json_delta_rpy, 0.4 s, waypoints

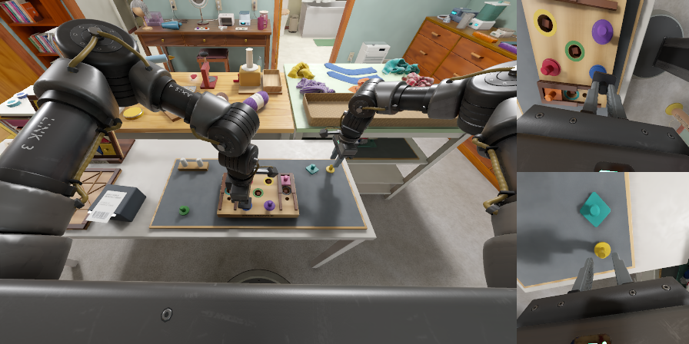R 598 -310 78, 0 0 -100, 100 1 0, 33. L 393 51 119, 0 0 -100, -100 8 0, 16. Base. Head 1 53. Camera 124 1 623, 60 1 -80, 2 -100 0

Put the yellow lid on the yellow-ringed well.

{"right": {"position": {"x": -0.1, "y": -0.2, "z": -0.1}}, "left": {"position": {"x": -36.6, "y": -154.0, "z": -27.7}, "rotation": {"roll": -0.2, "pitch": -0.1, "yaw": 5.8}, "grip": 0.08}}
